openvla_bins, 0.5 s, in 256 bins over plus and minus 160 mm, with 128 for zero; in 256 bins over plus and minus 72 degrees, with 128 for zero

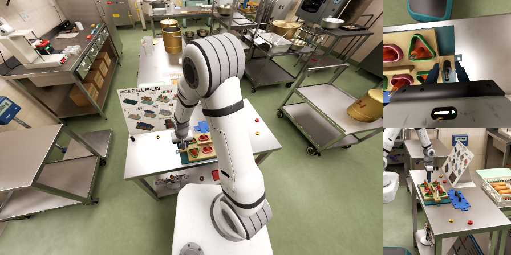R -52 111 777, 0 62 78, -98 16 -13, 40. Camera 735, 0 -62 -78

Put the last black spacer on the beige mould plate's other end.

127 110 105 128 128 128 93
